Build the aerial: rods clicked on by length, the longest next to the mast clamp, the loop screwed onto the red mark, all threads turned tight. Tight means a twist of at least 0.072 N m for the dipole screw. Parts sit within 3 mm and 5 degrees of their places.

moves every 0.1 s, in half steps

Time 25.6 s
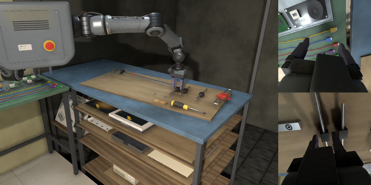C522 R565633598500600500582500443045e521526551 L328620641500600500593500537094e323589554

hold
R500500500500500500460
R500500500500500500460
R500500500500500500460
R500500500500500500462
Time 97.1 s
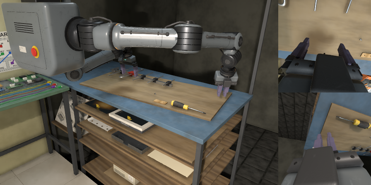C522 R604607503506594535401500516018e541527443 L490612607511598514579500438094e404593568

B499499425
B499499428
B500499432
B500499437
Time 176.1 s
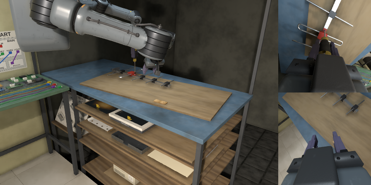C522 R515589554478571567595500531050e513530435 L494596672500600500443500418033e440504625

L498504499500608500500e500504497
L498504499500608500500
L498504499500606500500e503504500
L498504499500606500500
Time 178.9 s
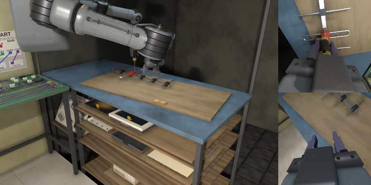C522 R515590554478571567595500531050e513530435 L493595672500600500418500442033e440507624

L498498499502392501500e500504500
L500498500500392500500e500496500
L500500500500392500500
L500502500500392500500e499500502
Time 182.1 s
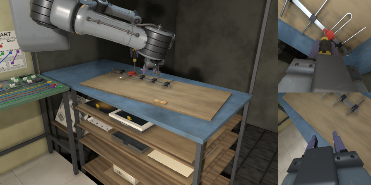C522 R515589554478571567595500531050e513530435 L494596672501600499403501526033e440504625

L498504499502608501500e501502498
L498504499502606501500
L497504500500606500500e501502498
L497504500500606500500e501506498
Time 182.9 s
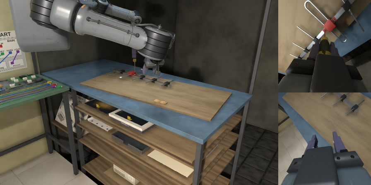C522 R515589554478571567595500531050e513530435 L494596672500600500528500596033e440503625

L500490500500486500500
L500488500500436500500
L500494500502406501500
L499498502500394503500
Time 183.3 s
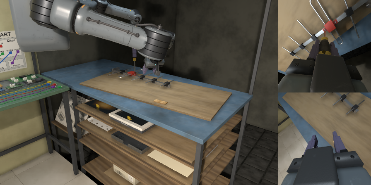C522 R515589554478571567595500531050e513530435 L493594672500600500490500599033e439504625

L500500500500392500500
L501500498500392500500
L499500502500392500500e503506500
L502500501500392500500e500496500
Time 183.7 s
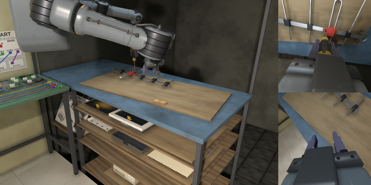C522 R515589554478571567595500531050e513530435 L493595672500600500419500559033e441507624

L502498501500392500500
L501498498500392500500e500502500
L500500500500392500500e499500502
L499500502499392502500e501494498
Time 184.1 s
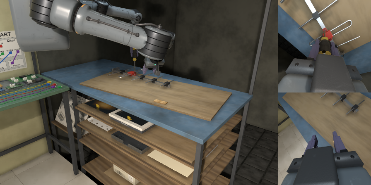C522 R515589554478571567595500531050e513529435 L494594672500600500402500480033e440507624

L500500500499390502500
L500498500502392501500e500502500
L498500499502392501500e496498502
L500500500500392500500e499496502
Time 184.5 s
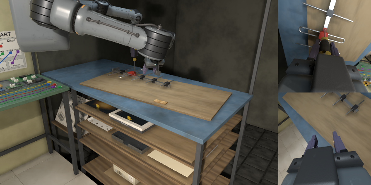C522 R515589554478571567595500531050e513530435 L493594672500600500449500414033e441507624

L500500500500390500500
L500498500500392500500e500502500
L500500500500392500500e499496502
L500500500500390500500e499498502
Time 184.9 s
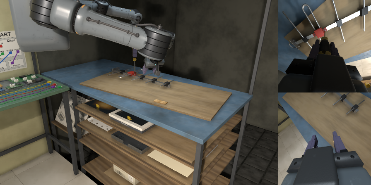C522 R515589554478571567595500531050e513530435 L493595672500600500529500404033e441507624

L500500500500390500500e499498502
L498500499500392500500
L500500500500398500500e500502500
L500508500500422500500
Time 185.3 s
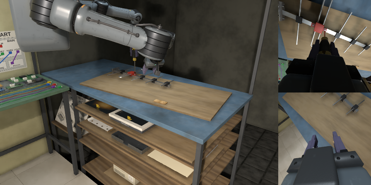C522 R515589554478571567595500531050e513530435 L493595672500600500590500456033e440507624

L501512498500452500500
L500510500500476500500
hold
hold
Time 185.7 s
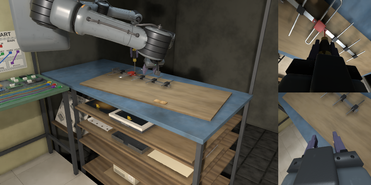C522 R515589554478571567595500531050e513530435 L493596672500600500598500478033e441509623

L497504500500546500500
L497504500500590500500
L497504500500606500500
L498504499500608500500
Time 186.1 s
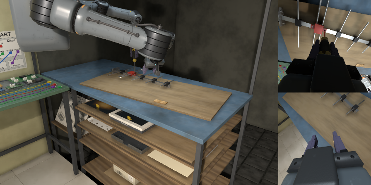C522 R515589554478571567595500531050e513530435 L493596672500600500573499432033e440507624

L498504499500608500500e495480504
L498504499500608500500
L498504499500610500500e498492499
L498504499502608501500e501502498
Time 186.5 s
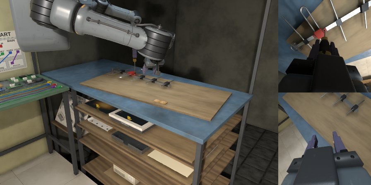C522 R515589554478571567595500531050e513530435 L493596672500600499500499400033e440504625

L498504499502608501500
L497504500500608500500e500502500
L497504500500608500500
L497504500500606500500e501504498
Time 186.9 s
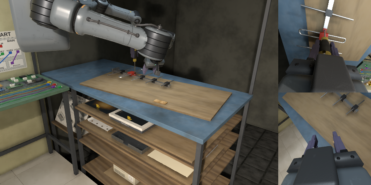C522 R515589554478571567595500531050e513530435 L493596672500600500427500431033e439503625

L498504499500608500500
L498504499502608501500e503504500
L498504499502606501500
L497504500500606500500e502504501
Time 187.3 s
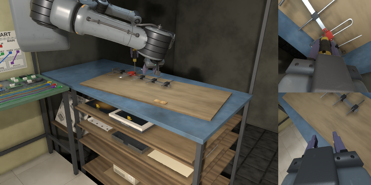C522 R515589554478571567595500531050e513530435 L494596672500600500400500506033e440503625

L497504500500608500500
L498504499500606500500e501504498
L498504499500606500500
L498504499502606501500e501504498
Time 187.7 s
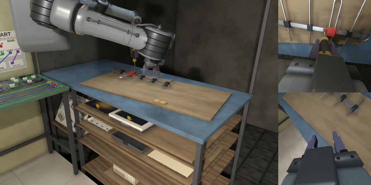C522 R515589554478571567595500531050e513530435 L494596672500600499436501577033e440503625

L498504499500606500500
L497504500500606500500e500504500
L497504500500606500500
L498502499500596500500e502500501
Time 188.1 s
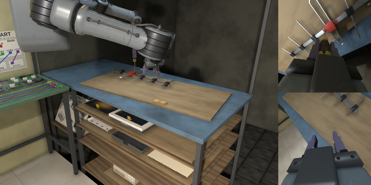C522 R515589554478571567595500531050e513530435 L494596672500600499512501599033e440503625

L498496499500546500500
L500490500500484500500
L499488502500436500500
L500494500500406500500
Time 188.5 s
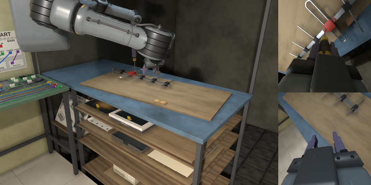C522 R515589554478571567595500531050e513530435 L493595672500600500510500600033e439504625

L500498500500394503500
L500500500500392503500
L500500500500392500500
L499500502500392500500e496500502
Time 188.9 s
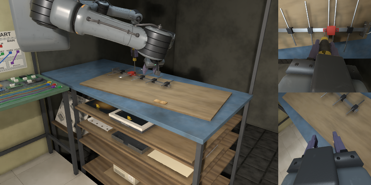C522 R515589554478571567595500531050e513530435 L493595672500600500433500575033e441507624

L499498502500392500500
L501498498502392501500e502498501
L500500500502390501500
L502500501500392500500e500496500
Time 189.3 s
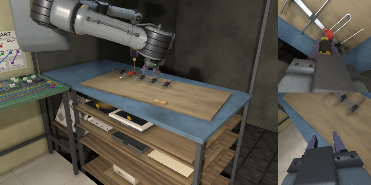C522 R515589554478571567595500531050e513530435 L494594672500600500400500501033e441507624

L497500500500392500500
L498498499500392500500e495500504
L500500500500392500500e500498500
L500500500500392500500e500500500
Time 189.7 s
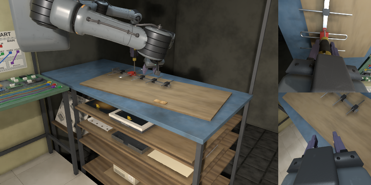C522 R515589554478571567595500531050e513530435 L493595672500600500432500427033e440507624

L500500500500390500500e499500502
L500500500500390500500e499500502
L500498500500392500500e500500500
L500498500500392500500e500500500
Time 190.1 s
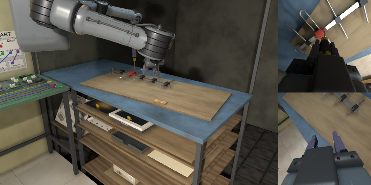C522 R515589554478571567595500531050e513529435 L493595672500600500509500400033e440507624

L500500500499392502500e502498497
L498502499499392502500
L501498498500390500500e500500500
L500500500500396500500
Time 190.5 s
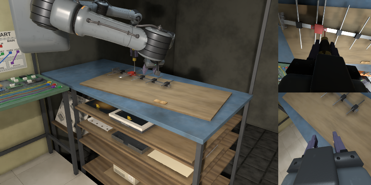C522 R515589554478571567595500531050e513530435 L493595672500600500580500440033e440507624

L502508501500422500500
L498516499500452500500
L500510500500476500500
Le500496500
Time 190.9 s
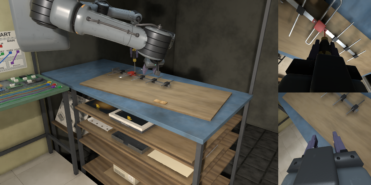C522 R515589554478571567595500531050e513530435 L493596672500600499598500478033e442510623

hold
hold
hold
L498504499500546500500
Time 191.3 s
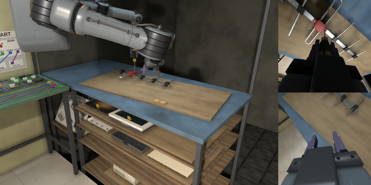C522 R515589554478571567595500531050e513530435 L493596672500600499598500479033e441509623

L498504499501592498500
L497504500501606498500
L497504500500608500500
L500504500500608500500
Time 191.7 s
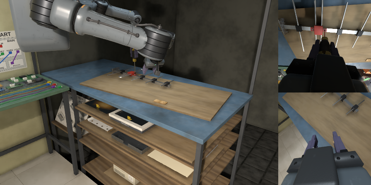C522 R515589554478571567595500531050e513530435 L493596672501600499558499418033e439506625

L498504499502608501500
L498504499502608501500
L497504500500608500500e500496500
L499504502500608500500e504506498
